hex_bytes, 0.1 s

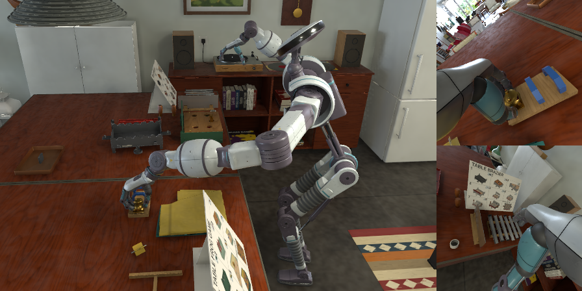R 101 658 2444, 0 100 -1, -83 0 55, 119, tips 22 -30 142, 30 146 143, 6 147 144. L -326 952 1268, 0 100 0, 100 0 10, 34, tips 22 -30 153, 33 -84 155, 9 -84 154. Base. Camera 1069, 1 47 88, 100 -1 0

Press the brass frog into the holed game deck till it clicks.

8008008008008008000008008008008008008008008008007FD80079E800800800D6C800800800800800800800800800800800800
